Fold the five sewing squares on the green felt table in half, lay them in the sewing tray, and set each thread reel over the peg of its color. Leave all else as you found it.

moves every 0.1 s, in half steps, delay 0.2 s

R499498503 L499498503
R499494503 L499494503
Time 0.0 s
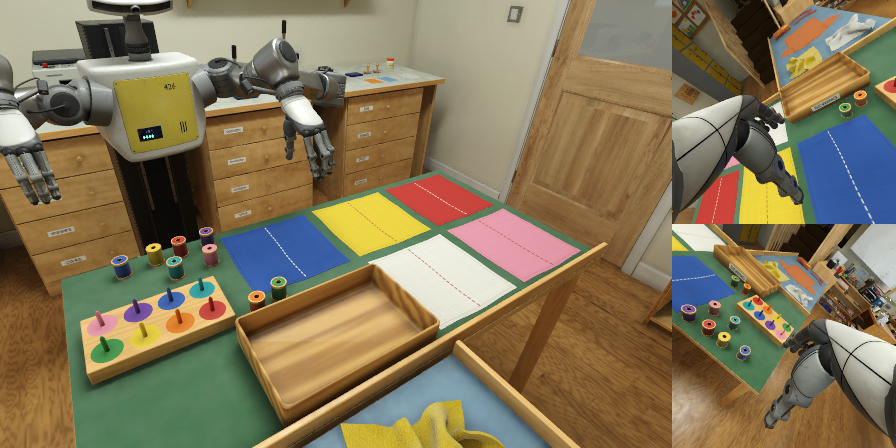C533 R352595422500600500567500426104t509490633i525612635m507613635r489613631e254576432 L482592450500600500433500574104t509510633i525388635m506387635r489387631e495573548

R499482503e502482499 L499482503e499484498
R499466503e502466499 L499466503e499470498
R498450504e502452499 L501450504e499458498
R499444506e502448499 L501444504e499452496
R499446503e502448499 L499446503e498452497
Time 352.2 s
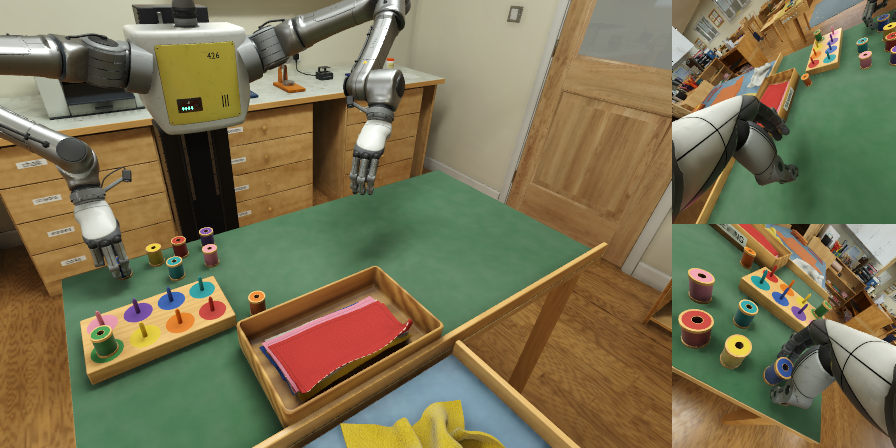C533 R381641415499600500554500416044t514520634i526581636m507581636r489543571e301534427 L518605455500600500530500596050t513482634i525416635m507417635r489416631e535511556

Rt500501500i500497500m500498500
Rt501505501i500494500m500494500
Ri500494500
Rt501505500i500494500m500494500
Rt501506500i500493500m500494500
Rt501506500i500493500m500494500
Rt500500499i500498500m500494500
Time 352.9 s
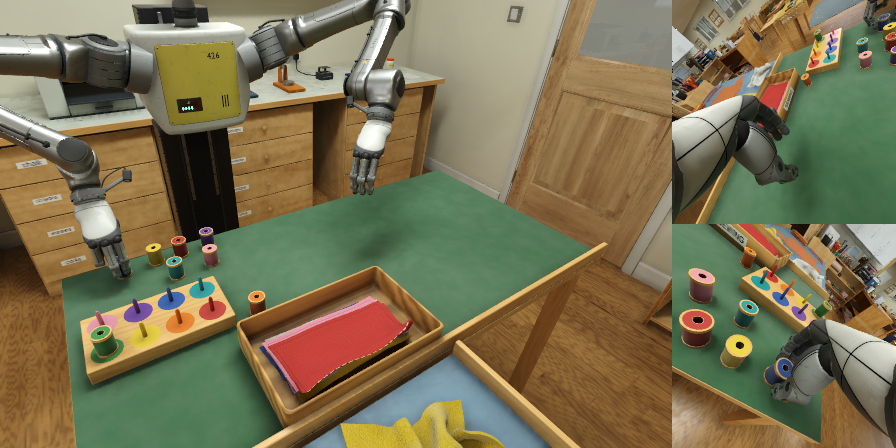C533 R381641415499600500554500416033t514525635i526574636m507575636r489543571e301534427 L518605455500600500530500596050t513482634i525416635m507417635r489416631e535511556

Rt500503499i499496499m500499499
Rt501510498i499494498m500497498
Rt502518497i499491498m500495498r500500497
Rt502521495i499489497m499493498
Rt502520495r500500497
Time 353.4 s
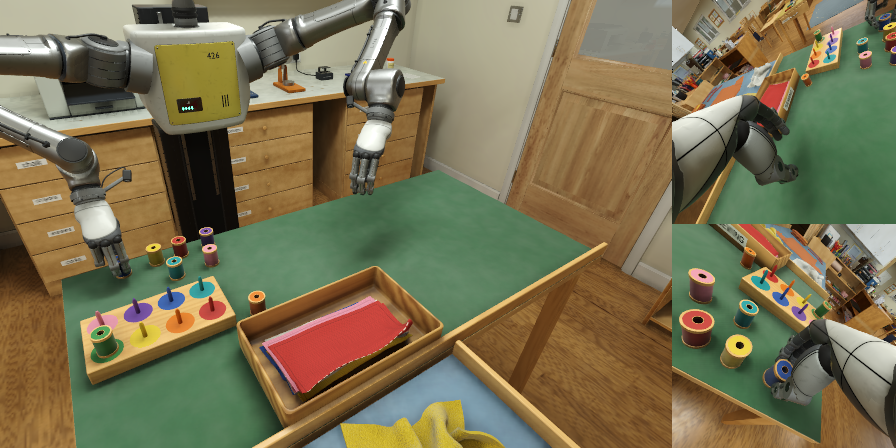C533 R381641415499600500554500416027t515527634i526570636m507569635r489543571e301534427 L518605455500600500530500596050t513482634i525416635m507417635r489416631e535511556

Rt502519495i498488496m500493497r500500497
Rt502518495i497487496r500500497
Rt501518495m500495498r500500497
Rt502519495r500501497
Rt501513496i498490497m500498499r500501497
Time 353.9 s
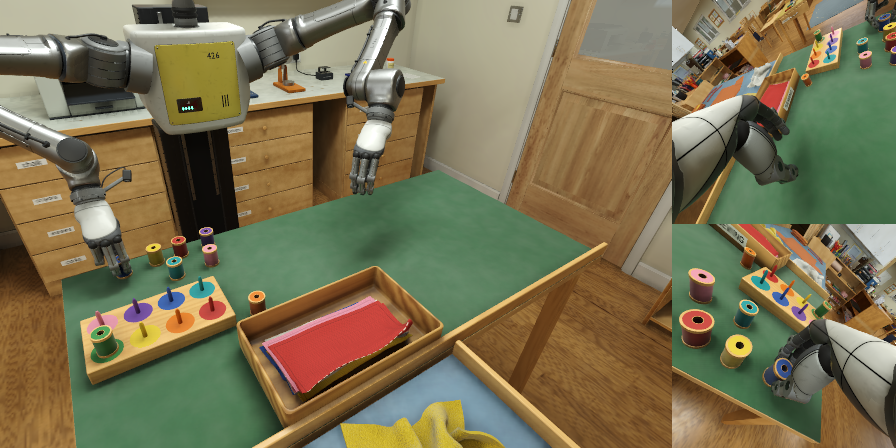C533 R381641415499600500554500416024t515529634i527571636m507568635r490544566e301534427 L518605455500600500530500596050t513482634i525416635m507417635r489416631e535511556

R501498502t501513496r500501497
R501490502t501513497
R499480503t501513497m500497499r500501498
R499468503t501513497
R500458500t501514497r499502499
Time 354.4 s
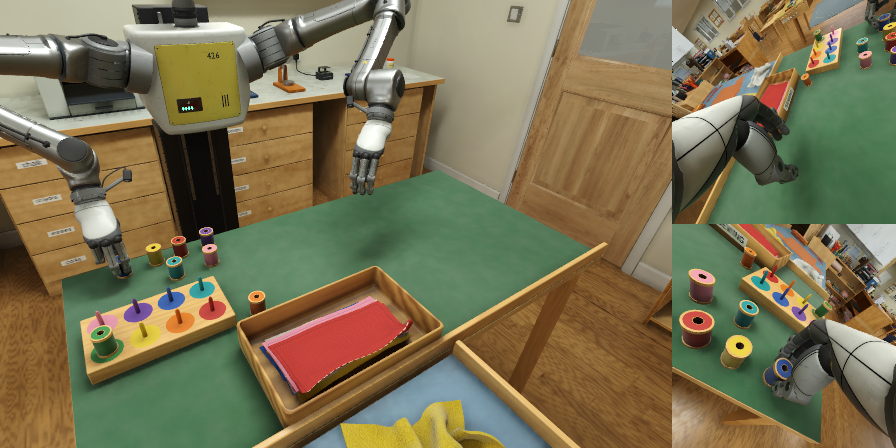C533 R381641415499600500554500416025t515528634i527571636m507568635r489545561e301534427 L518605455500600500530500596050t513482634i525416635m507417635r489416631e535511556

R500450500502500499500t501514497
R503444498t501514497
R512442492t501514497
R518446488t501515496i498489497e502474506
R525450483t501516496m500496499e513476498
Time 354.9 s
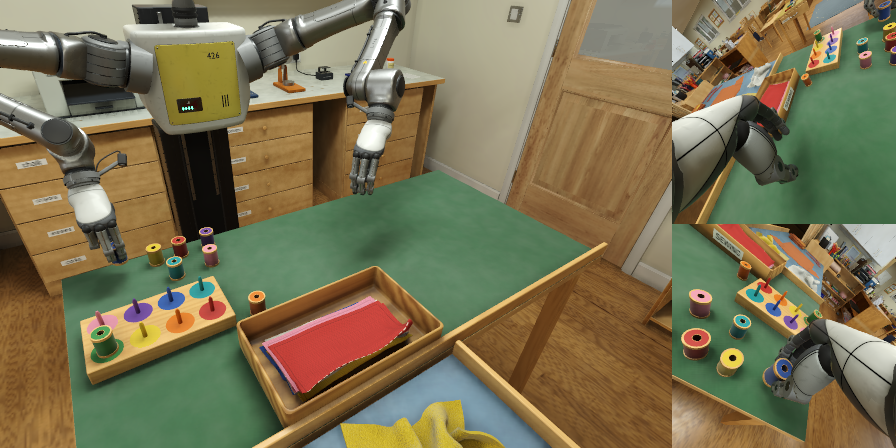C533 R381630415500600500554500416025t515528634i527571636m506568635r489547560e296528432 L518605455500600500530500596050t513482634i525416635m507417635r489416631e535511556

R530454480t501516496
R537468476t501516496
R543480471t501516496
R545490467t501516496
R545496467t501516496
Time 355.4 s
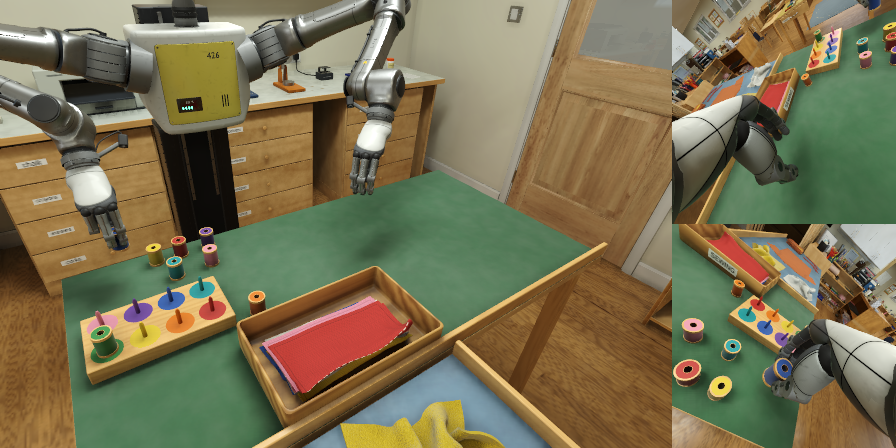C533 R390618409500600500554500416025t515529634i527571636m506568635r488547560e301523430 L518605455500600500530500596050t513482634i525416635m507417635r489416631e535511556

R545498467t501516496
R547498469t501517496i498488497e554498473
R547498469t501517496
R547496469t501517495
R545496467t501517495i497487496m500495498
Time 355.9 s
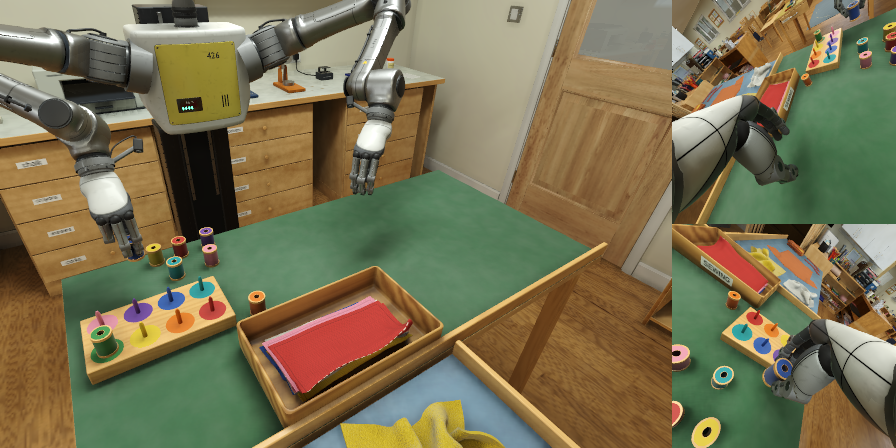C533 R401617401500600501554501416025t515529634i527571636m506568635r488547560e311523425 L518605455500600500530500596050t513482634i525416635m507417635r489416631e535511556

R545498467t501517495
R545500467t500517496
R544502468t501518495
R537510473t501518495
R528520481t501518495
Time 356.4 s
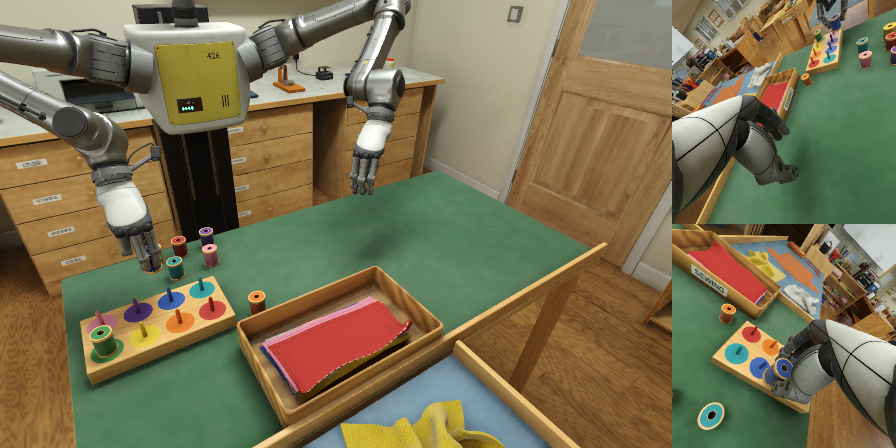C533 R413617392499600501554501416024t515529634i526571636m506568635r488547560e323524419 L518605455500600500530500596050t513482634i525416635m507417635r489416631e535511556

R515524490t500518495
R507518496t500518495
R502508499t500518495
Rt500518495
Rt500518495
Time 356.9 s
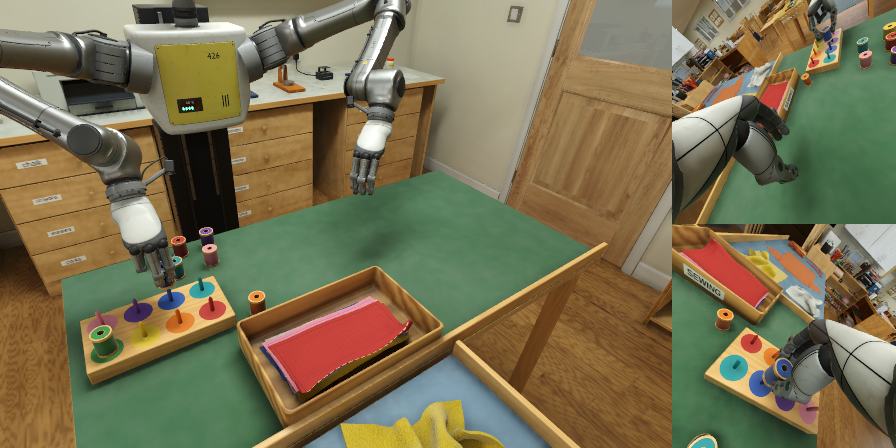C533 R420622387500600501554501416024t515529634i526571636m506568635r488547560e330527416 L518605455500600500530500596050t513482634i525416635m507417635r489416631e535511556

Rt500518495
Rt500518495
Rt500518495
Rt500518495i498486496
R498500504t500518495
R498502504t500518495
R497504502t500518495
R498504501t500518495
